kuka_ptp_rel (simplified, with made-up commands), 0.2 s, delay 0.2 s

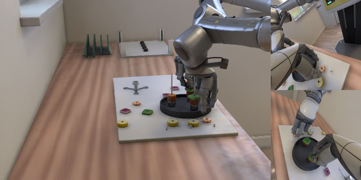R joints 90 64 -90 134 57 -51 66, 556 -81 85, -4 1 -100, 79 61 -2, 2, tips 17 41 133, 25 59 134, 6 59 134, -11 44 67. L joints 87 55 -78 108 128 -62 -59, 543 72 65, 0 0 -100, 50 87 0, 36, tips 14 -25 134, 26 -77 135, 7 -77 135, -11 -43 71. Torso joints 624. Base. Camera 824 1085 473, -7 -94 -32, -100 8 -3

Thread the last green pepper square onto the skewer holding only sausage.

R: PTP_REL {A1 2.57, A2 0.65, A3 1.16, A4 -0.30, A5 4.40, A6 -0.44, A7 -1.66}
R: GRIP(19.5)
R: SET_thumb({thumb_x 0.8, thumb_y 4.4, thumb_z 0.2})
R: SET_index({index_x 0.1, index_y -4.9, index_z 0.7})
R: SET_middle({middle_x 0.2, middle_y -4.7, middle_z 0.6})
